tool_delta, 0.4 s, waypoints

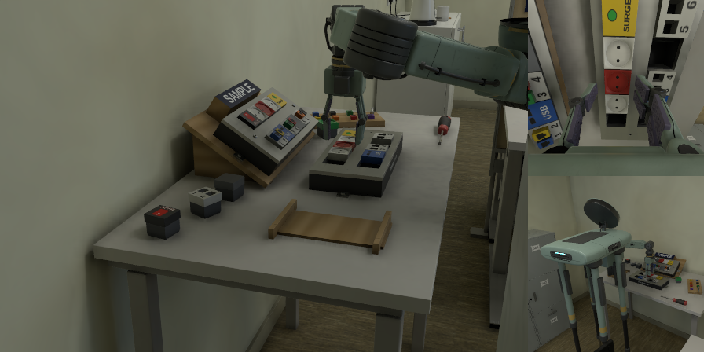R 173 384 1297, 0 100 0, 95 0 -31, 60. Base. Camera 464, -1 35 94, 100 1 0

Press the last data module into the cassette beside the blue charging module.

R370421463500499450500 B500500500
